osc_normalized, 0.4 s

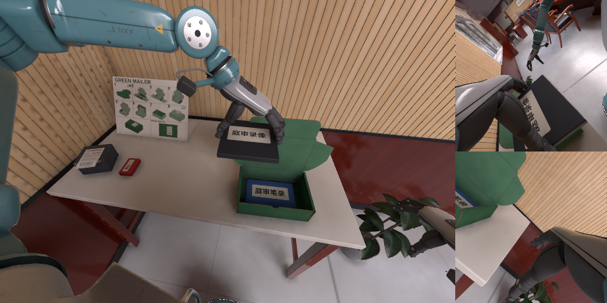R 481 -342 911, 25 6 -97, 94 22 25, 96, tips 15 -10 124, 21 102 125, 4 104 125. L 446 94 1116, 0 0 -100, -25 97 0, 96, tips 16 24 117, 21 -116 118, 4 -115 123. Base. Head 22 44. Camera 146 29 1363, 67 27 -69, 37 -93 0

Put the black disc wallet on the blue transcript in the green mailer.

[0.000, 0.000, 0.000, 0.000, 0.000, 0.000, -1.00, 0.000, 0.000, 0.000, 0.000, 0.000, 0.000, 0.000, 0.000, 0.000, 0.003, -0.002, 0.000, 0.000, 0.000, 0.000, -1.00, 0.000, 0.000, 0.000, 0.000, 0.000, 0.000, 0.000, 0.000, 0.000, -0.058, -0.474, 0.000, 0.000, 0.000]
